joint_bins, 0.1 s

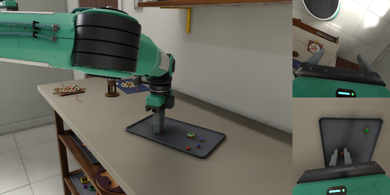R joints 89 74 -105 102 -93 75 -78, 521 -478 819, -1 0 -100, 96 27 0, 17. L joints 152 72 -129 119 115 -100 43, 427 390 1112, 0 0 -100, 0 100 0, 110. Torso joints 574. Base. Camera -57 -948 1174, 70 64 -32, 67 -74 0

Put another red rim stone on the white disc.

128 128 128 128 128 128 127 22 128 128 128 128 128 128 128 255 128 128 128 128
